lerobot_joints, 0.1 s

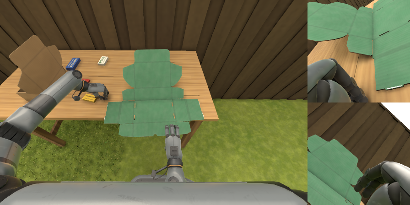R joints -12 39 -67 106 -92 -69 114, 356 -75 44, 76 -3 -65, 65 -1 76, 56, tips 17 11 124, 27 83 125, 6 84 124, -16 84 121. L joints 32 52 -33 70 98 -58 -64, 610 321 16, 3 -7 -100, -47 88 -8, 0, tips 15 -41 122, 24 -52 125, 6 -50 124, -13 -51 121. Torso joints 679. Base. Head 0 54. Camera 122 0 644, 58 0 -81, 0 -100 0
{"right_j1.pos": -12.0, "right_j2.pos": 39.3, "right_j3.pos": -66.8, "right_j4.pos": 106.0, "right_j5.pos": -92.1, "right_j6.pos": -69.4, "right_j7.pos": 114.3, "right_grip.pos": 58, "right_thumb_x.pos": 16.8, "right_thumb_y.pos": 10.7, "right_thumb_z.pos": 123.7, "right_index_x.pos": 26.8, "right_index_y.pos": 82.8, "right_index_z.pos": 124.6, "right_middle_x.pos": 5.6, "right_middle_y.pos": 83.5, "right_middle_z.pos": 124.5, "right_ring_x.pos": -15.9, "right_ring_y.pos": 83.6, "right_ring_z.pos": 121.0, "left_j1.pos": 31.6, "left_j2.pos": 51.9, "left_j3.pos": -33.3, "left_j4.pos": 69.8, "left_j5.pos": 98.1, "left_j6.pos": -58.5, "left_j7.pos": -63.7, "left_grip.pos": 0, "left_thumb_x.pos": 15.5, "left_thumb_y.pos": -40.9, "left_thumb_z.pos": 121.6, "left_index_x.pos": 23.9, "left_index_y.pos": -51.8, "left_index_z.pos": 125.3, "left_middle_x.pos": 5.6, "left_middle_y.pos": -50.4, "left_middle_z.pos": 124.4, "left_ring_x.pos": -13.0, "left_ring_y.pos": -51.5, "left_ring_z.pos": 121.3, "t1.pos": 678.7, "forward.pos": 0.0, "left.pos": 0.0, "turn_left.pos": 0.0, "pan.pos": 0.1, "tilt.pos": 54.3}

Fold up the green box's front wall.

{"right_j1.pos": -11.6, "right_j2.pos": 39.3, "right_j3.pos": -67.0, "right_j4.pos": 105.0, "right_j5.pos": -92.7, "right_j6.pos": -69.5, "right_j7.pos": 115.4, "right_grip.pos": 56, "right_thumb_x.pos": 16.8, "right_thumb_y.pos": 12.2, "right_thumb_z.pos": 123.7, "right_index_x.pos": 27.0, "right_index_y.pos": 82.4, "right_index_z.pos": 124.7, "right_middle_x.pos": 5.6, "right_middle_y.pos": 83.4, "right_middle_z.pos": 124.4, "right_ring_x.pos": -15.9, "right_ring_y.pos": 82.1, "right_ring_z.pos": 121.0, "left_j1.pos": 31.8, "left_j2.pos": 51.6, "left_j3.pos": -33.4, "left_j4.pos": 69.2, "left_j5.pos": 98.1, "left_j6.pos": -58.6, "left_j7.pos": -64.0, "left_grip.pos": 0, "left_thumb_x.pos": 17.4, "left_thumb_y.pos": -55.4, "left_thumb_z.pos": 115.6, "left_index_x.pos": 23.4, "left_index_y.pos": -42.8, "left_index_z.pos": 120.8, "left_middle_x.pos": 5.6, "left_middle_y.pos": -47.4, "left_middle_z.pos": 122.5, "left_ring_x.pos": -13.0, "left_ring_y.pos": -51.9, "left_ring_z.pos": 121.3, "t1.pos": 678.5, "forward.pos": 0.1, "left.pos": 0.0, "turn_left.pos": 0.0, "pan.pos": 0.0, "tilt.pos": 54.2}
